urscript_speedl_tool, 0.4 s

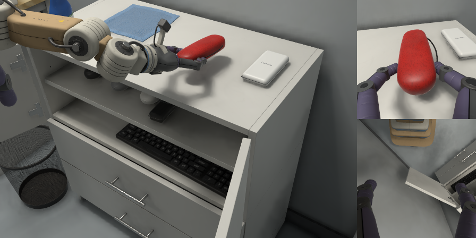R -169 214 228, 0 100 0, -16 0 99, 126, tips 0 -74 146, 0 74 147. L 8 482 804, 63 39 67, 72 0 -69, 51, tips 0 34 145, 0 -34 146. Camera 1340, -3 65 76, 100 5 0

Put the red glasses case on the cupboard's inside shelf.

speedl(in_tool([0.000, 0.000, 0.000, 0.00, 0.00, 0.00]), a=5) # right
rq_move(0) # right
set_thumb([0.000, 0.000, 0.000]) # right
set_index([0.000, 0.000, 0.000]) # right
speedl(in_tool([-0.004, 0.018, -0.046, -0.04, 0.01, 0.03]), a=5) # left
rq_move(181) # left
set_thumb([0.000, 0.000, 0.000]) # left
set_index([0.000, 0.000, 0.000]) # left
